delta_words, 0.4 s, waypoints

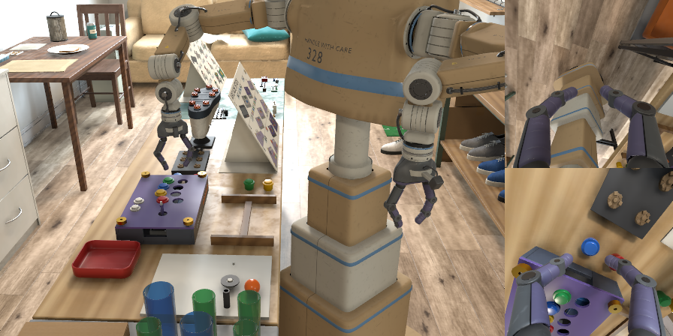R -250 681 1485, 0 100 0, 92 0 40, 45, tips 0 -31 146, 0 31 147. L 323 587 974, 0 100 0, -95 0 -30, 32, tips 0 24 146, 0 -24 147. Base. Camera 749, -1 43 90, 100 2 0

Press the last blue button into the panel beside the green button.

R right 2 down 40 away 4 open 1t500500500i500500500 L right 0 open 1i500500500 B500500500
